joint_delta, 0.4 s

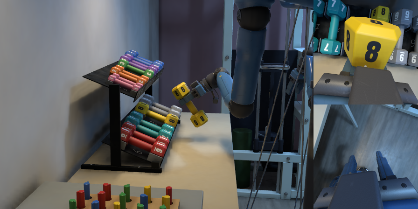R joints 42 -8 140 14 -106 -24, 372 -403 212, 46 -10 -88, -20 -98 1, 49. L joints -27 10 102 -52 -91 63, 567 163 189, 55 60 -58, 73 -68 -1, 37. Torso joints 645. Base. Camera -996 1357 587, 81 -54 -21, -56 -83 0

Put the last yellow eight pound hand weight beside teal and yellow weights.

R509496501506502494500 L604490560549539406490 T501 B500500500
